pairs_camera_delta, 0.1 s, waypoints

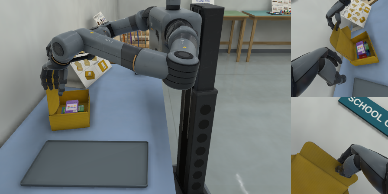R -417 -175 1103, -61 76 23, -76 -49 -42, 0, tips 17 38 123, 24 52 125, 6 52 124, -13 52 122. L -325 -30 909, -16 89 42, 64 42 -65, 40, tips 17 -19 123, 26 -75 125, 6 -75 124, -15 -75 121. Base. Camera 1470, 0 -90 -44

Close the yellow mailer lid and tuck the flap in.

R: position x=+5 y=+13 z=+7 rotation rx=-3.7 ry=-7.9 rz=+16.1 thumb thumb_x=+4 thumb_y=+27 thumb_z=-12 index index_x=-1 index_y=-18 index_z=-8 middle middle_x=+0 middle_y=-5 middle_z=-3 ring ring_x=+0 ring_y=-5 ring_z=-2 | L: position x=-1 y=+1 z=+0 rotation rx=+0.3 ry=+0.1 rz=+0.3 grip=+1 thumb thumb_x=+0 thumb_y=-1 thumb_z=+0 index index_x=+0 index_y=+0 index_z=+0 middle middle_x=+0 middle_y=+0 middle_z=+0 | base forward=+0 left=+0 turn_left=+0.0
